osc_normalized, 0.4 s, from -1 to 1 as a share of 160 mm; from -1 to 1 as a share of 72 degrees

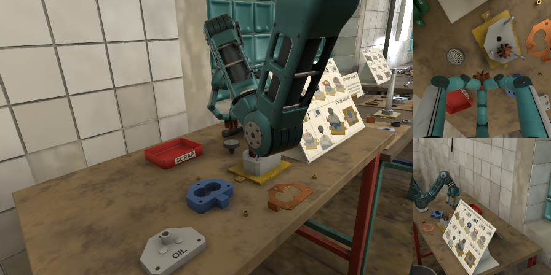R 411 -123 145, 0 -1 -100, -57 82 0, 7, tips 0 -12 135, 10 6 136, -10 6 136. Base. Camera -96 353 346, 75 -57 -34, -62 -78 -8

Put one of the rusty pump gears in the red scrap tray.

[0.473, 0.322, -0.096, 0.000, 0.001, -0.162, 1.00, 0.000, 0.000, 0.000, 0.000, 0.000, 0.000, 0.000, 0.000, 0.000, 0.000, 0.000, 0.000]
